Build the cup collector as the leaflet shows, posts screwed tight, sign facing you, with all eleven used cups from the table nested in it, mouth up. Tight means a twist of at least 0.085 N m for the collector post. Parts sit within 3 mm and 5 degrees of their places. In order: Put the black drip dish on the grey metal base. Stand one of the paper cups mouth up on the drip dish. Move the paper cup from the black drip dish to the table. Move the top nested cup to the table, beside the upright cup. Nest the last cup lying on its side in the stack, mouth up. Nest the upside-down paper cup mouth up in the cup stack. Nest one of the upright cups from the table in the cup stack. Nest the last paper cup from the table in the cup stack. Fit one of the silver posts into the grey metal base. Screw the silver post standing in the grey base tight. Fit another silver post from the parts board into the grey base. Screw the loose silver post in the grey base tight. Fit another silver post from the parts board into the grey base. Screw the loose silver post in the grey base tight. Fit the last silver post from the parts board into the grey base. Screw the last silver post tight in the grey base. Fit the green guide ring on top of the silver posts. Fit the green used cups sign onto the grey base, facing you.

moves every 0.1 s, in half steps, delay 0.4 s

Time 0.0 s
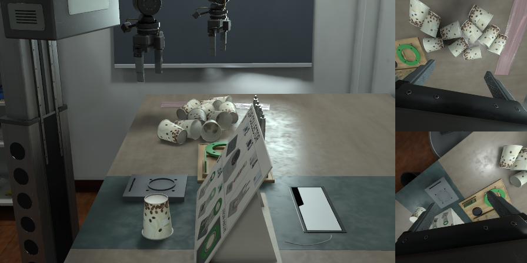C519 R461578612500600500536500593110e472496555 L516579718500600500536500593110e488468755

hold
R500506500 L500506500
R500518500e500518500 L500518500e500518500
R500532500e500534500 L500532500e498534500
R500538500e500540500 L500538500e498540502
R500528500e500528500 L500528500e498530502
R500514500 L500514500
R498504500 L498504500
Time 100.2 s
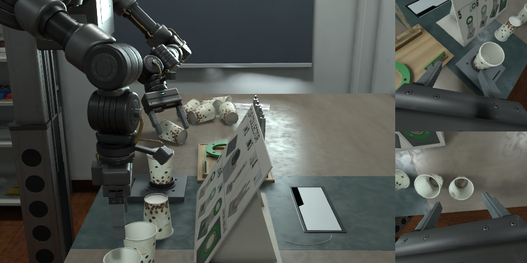C519 R460611451499600500510500401090e415509476 L478616600536574444415502448081e475575704

L496514607532486525500e588378498
L491514614532486525500e569388512
L486514618528486524500e551400523
L480514616526486522500e543410531
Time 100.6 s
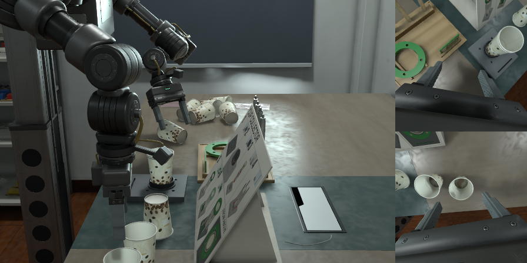C519 R460611451499600500510500401090e416509476 L479617615529586459418501443081e479570699

L478514618524486521500e534416535
L474514617520488520500e526420542
L474514617518488520500e517432548
L473516613515488517500e504460560
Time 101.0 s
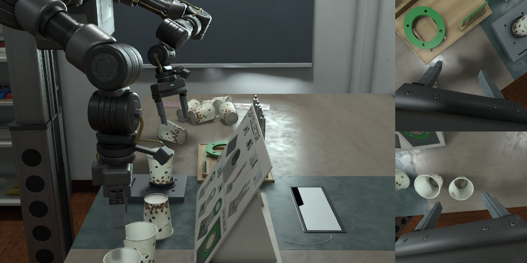C519 R460611451499600500510500401090e416509476 L478620637519596479424501435081e494548702

L473522605513488515500e493490572
L476530589510490512500
L482536566506492509500
L490538541505496505500e479536545
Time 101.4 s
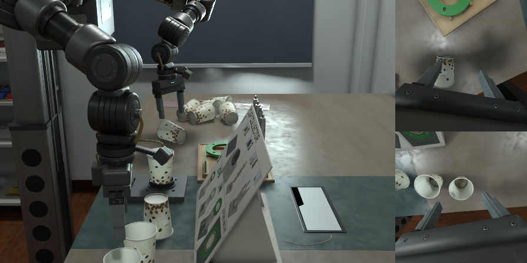C519 R460611451499600500510500401090e416509476 L473623663507600494430501428081e499531714

L496532522504498503500
L498522508
hold
hold
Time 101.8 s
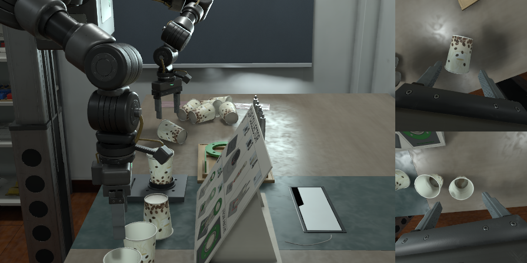C519 R460611451499600500510500401090e416509476 L469629676501600499434500424081e496533725

hold
L500508498
L503520496500498500497
L503538496
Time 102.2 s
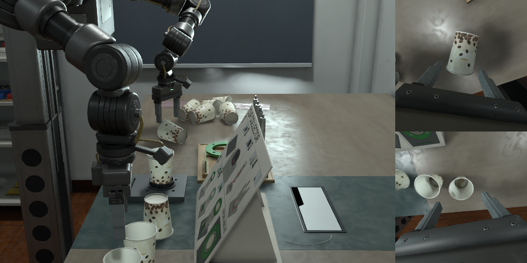C519 R460611451499600500510500401090e416509476 L469632678500600500435500424081e494538728

L503548496500498500500
L503552496500498500497
L502548498
L500536500498498500497
L500520500
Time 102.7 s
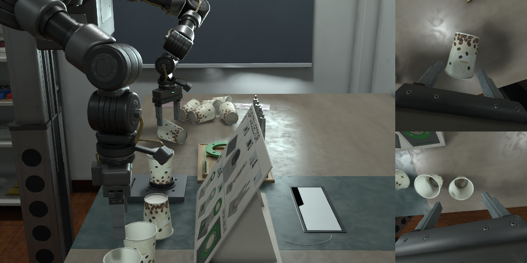C519 R460611451499600500510500401090e416509476 L469638677500600500436500424078e492543728

L500508500
hold
hold
L500500500500500500497
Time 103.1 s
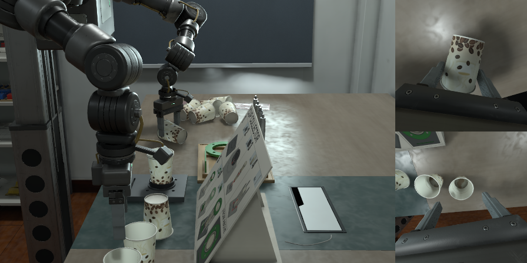C519 R460611451499600500510500401090e416509476 L469646677499600500436500423072e490548728

L500500500500500500496
hold
hold
hold
